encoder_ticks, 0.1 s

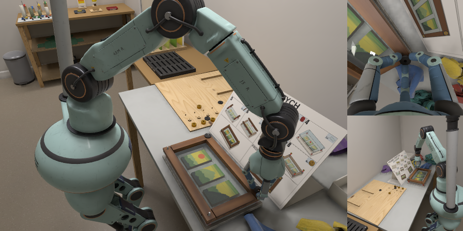R joints 50 43 87 9 46 9, 348 -436 877, 0 0 -100, 42 -91 0, 21, tips 0 -17 146, 15 9 146, -18 10 147. Torso joints 275. Base. Camera -69 -740 1478, 34 73 -59, 91 -42 -1
2615,2532,3039,2147,2566,2156,21,0,-17,146,15,9,146,-18,10,147,275,0,0,2048

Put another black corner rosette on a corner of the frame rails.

2614,2538,3040,2148,2558,2155,6,0,-12,144,12,7,144,-11,5,144,275,0,0,2048
